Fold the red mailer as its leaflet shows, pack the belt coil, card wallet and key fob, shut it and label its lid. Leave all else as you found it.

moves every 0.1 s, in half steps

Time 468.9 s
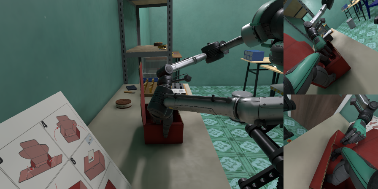C518 R522588439499600502488502401051t515514624i523580625m506579625r490540567l479540559e590525508 L515580405500597524487524404013t516468624i523440624m506441623r490455557l478459551e566524312

hold
Lt500490497r500501499
Ri501497500
hold
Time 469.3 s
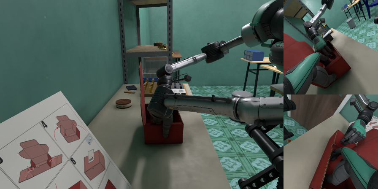C518 R522588439499600502488502401051t515514624i524580626m506580626r490540567l479540559e590525508 L515580405499597524487524404014t516469624i523440624m506441623r490455556l478459551e566524312

hold
Rm500501500 L501534492
L502530490t501479493i499507497m500504498r500502501l501500501
L502526490t503466484i498514494m499511494
L502522490t505459479i498517493m499514493r500502500
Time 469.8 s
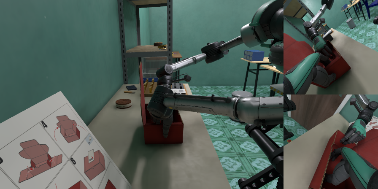C518 R522588439499600502488502401051t515514624i524580626m506580625r490540567l479540559e590525508 L515580404500597523487523404008t516467623i522444623m506444621r490455557l478459552e566524312

L502520490t505461479i498514494
L502518490t505460478i498514494m500510496r500501499l500500499
Lm500511495
hold
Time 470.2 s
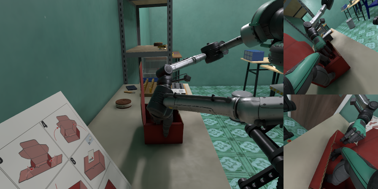C518 R522588439499600502488502401051t515514624i524580626m506580625r490540567l479540559e590525508 L515579404500597523487523404004t516465623i524445623m505446621r489455558l478459551e566524312

Ri500496499
hold
hold
Ri500496500 L502522493499498493500
Rm500501501 L502526493498498494500
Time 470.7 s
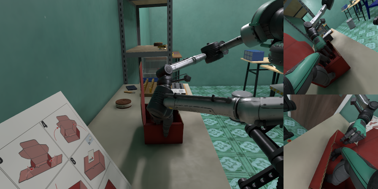C518 R522588439499600502488502401050t515514624i524579625m506579625r490540567l479540559e589525508 L515579404500597524487523404004t516465623i524445623m504447621r489455558l478459551e566524312

L503530495496498493500
L503532495496498493500
L503536495496498493500
Ri500496501 L502538493496498493500
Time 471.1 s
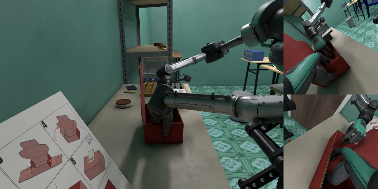C518 R522588439499600502488502401050t515514624i524579625m506579625r490540567l479540559e589525508 L515580404499598521487521403004t516465623i524445623m504447621r489455557l478459551e566523312

L502538493496498493500
hold
hold
Rm500500501
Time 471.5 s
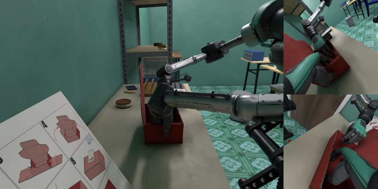C518 R522588439499600502488502401050t515514624i524579626m506580625r490540567l479540559e589525508 L515580404499598519487519403003t516464623i524445623m504447621r489455557l478459551e565523312

hold
Ri500497500
hold
hold
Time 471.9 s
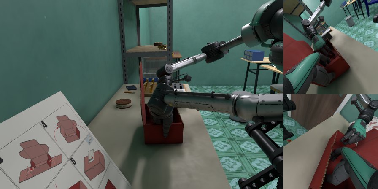C518 R522588439499600502488502401050t515514624i524579626m506579626r490540567l479540559e589525508 L515580404499598519487519403003t516464623i524445623m504447621r489455557l478459551e565523312

L503538495t504466483i497511495m501508496r500501499
Rm501500500 Lt503470486i497509496m502506497e501508504
Ri500498499 L503540495t503473488i497508497m502505498
Lt502475489i498507497m501504498
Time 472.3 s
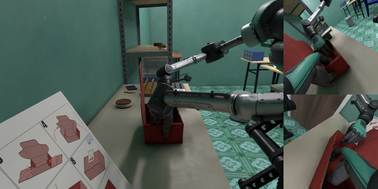C518 R522588439499600502488502401050t515514624i524579626m506579625r490540567l479540559e589525508 L515580404499598519487519403004t516464623i523445623m506446622r489455557l478459551e565522312

L503540495t502477491
L503540495t502478491i499506497m499503498
Lt502479492i499506498m500503499
Lm500503499
Lt502480492i500505498
hold
Ri501498501 Lt502480493m500503499
Rm500500501
Lt501482494i499504499m500502500
L503542495t501485495i499503499m499500500
Lt501487496i500502500m500499500
Lt501489497i500501500m500499500
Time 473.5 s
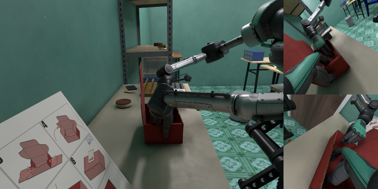C518 R522588439499600502488502401050t515514624i524579626m507580626r490540567l479540559e589525508 L515580404499598519487519403006t516465623i523444624m506444622r489455558l478459551e565522312

Lt500490497m500499501
Li500501500m500499501
Lt500491498i500500499
Lm500499500
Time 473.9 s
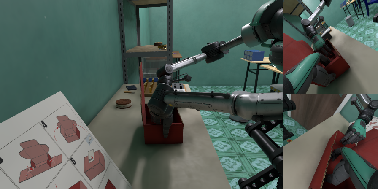C518 R522588439499600502488502401050t515514624i524579626m507580626r490540567l479540559e589525508 L515580404499598519487519403007t516466624i523444624m506443623r489455557l478459551e565522312

Lt500491498i500499500
Ri500498500m499500500 L504542492
Lt500491497
hold
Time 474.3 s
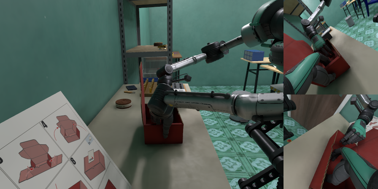C518 R522588439499600502488502401050t515514624i523579626m506580625r490540567l479540559e590525508 L515580404499598519487519403009t516466624i523443624m506442623r489455557l478459551e565522312

hold
hold
Ri501498499
Rm500499499
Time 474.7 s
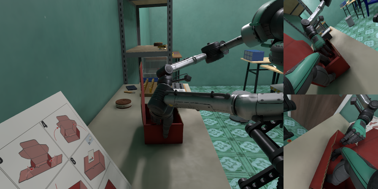C518 R522588439499600502488502401051t515514624i523579625m506580625r490540567l479540559e590525508 L515580404499598519487519403009t516466624i523443624m506442623r489455557l478459551e565522312

hold
Rm501499500
Ri501498501
Rm501499501
hold
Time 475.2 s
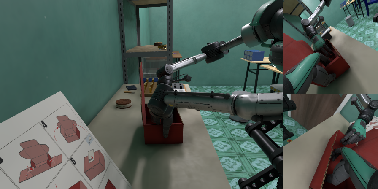C518 R522588439499600502488502401050t515514624i524579625m507579625r490540567l479540559e589525508 L515580404499598519487519403009t516466624i523443624m506442623r489455557l478459551e565522312

hold
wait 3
Ri500499501m500500501
Lt500492498
hold
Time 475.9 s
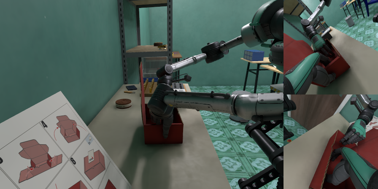C518 R522588439499600502488502401050t515514624i524579626m507579626r490540567l479540559e589525508 L515580404499598519487519403009t516466624i523443624m506442623r489455557l478459551e565522313

Ri500499500m499500500
hold
hold
hold
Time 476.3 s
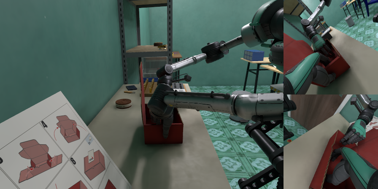C518 R522588439499600502488502401050t515514624i524579626m506579625r490540567l479540559e590525508 L515580404499598519487519403009t516467624i523443624m506442623r489455557l478459551e565522313

hold
hold
hold
hold
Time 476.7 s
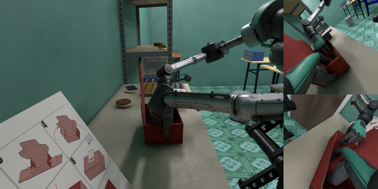C518 R522588439499600502488502401050t515514624i524579626m506579625r490540567l479540559e589525508 L515580404499598519487519403009t516467624i523443624m506442623r489455557l478459551e565522313

hold
hold
Rm501500500
hold
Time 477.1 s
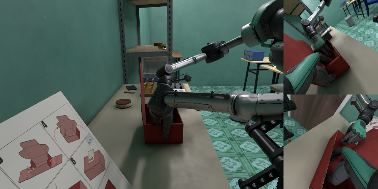C518 R522588439499600502488502401050t515514624i524579626m506579625r490540567l479540559e589525508 L515580404499598519487519403009t516467624i523443624m506442623r489455557l478459551e565522313

hold
hold
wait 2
Rm500501500
hold
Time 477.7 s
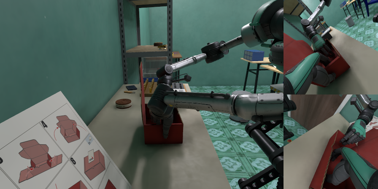C518 R522588439499600502488502401050t515514624i524579625m507579625r490540567l479540559e589525508 L515580404499598519487519403009t516467624i523443624m506442623r489455557l478459551e565522313

Rm499501500
hold
hold
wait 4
Rm501499500
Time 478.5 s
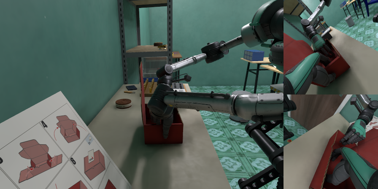C518 R522588439499600502488502401051t515514624i524579625m506580625r490540567l479540559e589525508 L515580404499598519487519403009t516467624i523443624m506442623r489455557l478459551e565522313

Ri501499499
hold
hold
Rm500500501
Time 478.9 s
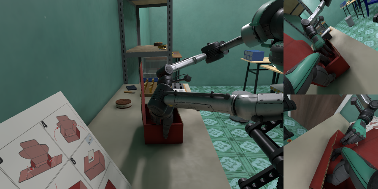C518 R522588439499600503488502401050t515514624i524579624m507579625r490540567l479540559e589525508 L515580404499598519487519403009t516467624i523443624m506442623r489455557l478459551e565522313

Ri500499501
hold
hold
hold
Rm500500501
hold
hold
Ri499499501
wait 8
Ri500500499
Rm500501500
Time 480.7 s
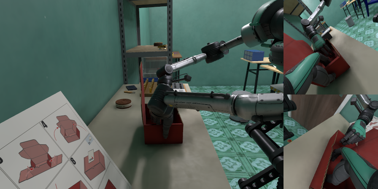C518 R522588439499600502488502401050t515514624i523579625m506579625r490540567l479540559e590525508 L515580404499598519487519403009t516467624i523443624m506442623r489455557l478459551e565522313

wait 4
Ri501500501
hold
hold
hold
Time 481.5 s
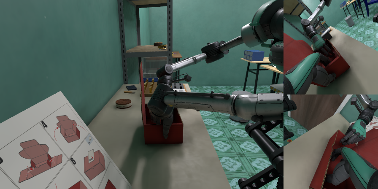C518 R522588439499600502488502401050t515514624i524579625m506580625r490540567l479540559e590525508 L515580404499598519487519403009t516467624i523443624m506442623r489455557l478459551e565522313

hold
hold
hold
hold
hold
Ri500499501
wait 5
Ri500500499
Rm500499500
hold
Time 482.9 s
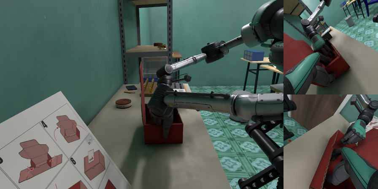C518 R522588439499600502488502401051t515514624i524579625m506580625r490540567l479540559e589525508 L515580404499598519487519403009t516467624i523443624m506442623r489455557l478459551e565522313

hold
hold
Ri500500501m500500501
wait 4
Lm500499500
Lt500496499i500497501m500496501r500501500l500501501
Lt499505500i500490501m500490501r501503504l501501505
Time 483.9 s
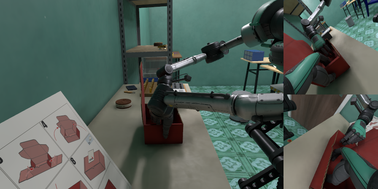C518 R522588439499600502488502401050t515514624i524579625m506580625r490540567l479540559e590525508 L515580404499598519487519403010t516467624i523442624m506441624r489455557l478459551e565522313

Lt499511501i501486502m500487502r501504508l501503506
Rm500499501 Lt499512501i501489501r500503507l501501507
Lr500502508
Lt500503500m500498500r500502508
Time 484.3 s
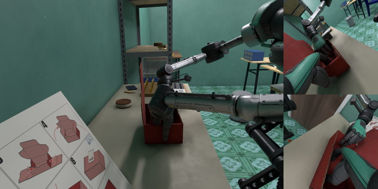C518 R522588439499600502488502401050t515514624i524579625m506579625r490540567l479540559e589525508 L515580404498598520488520403035t515479625i524429626m506429625r490457559l479461558e565523312

Lr500502508
Lr500502508l500500501
Ri501501500 Lr500502508
Lr500501509
Lr500501510
Rm500501500 L503540495r500501510
